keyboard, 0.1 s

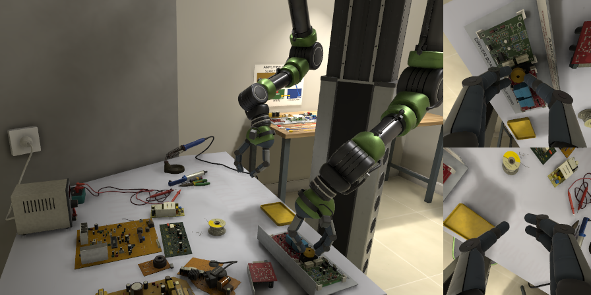R 90 408 1006, -34 91 -23, -88 -23 42, 25, tips 0 -22 145, 12 21 146, -12 21 147. L 229 487 712, 2 100 0, -100 2 4, 21, tips 0 20 146, 12 -17 146, -12 -18 147. Base. Camera 543, 1 31 95, 100 -2 0

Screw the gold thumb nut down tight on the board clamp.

L> q4 x3 thumb 0 -1 0
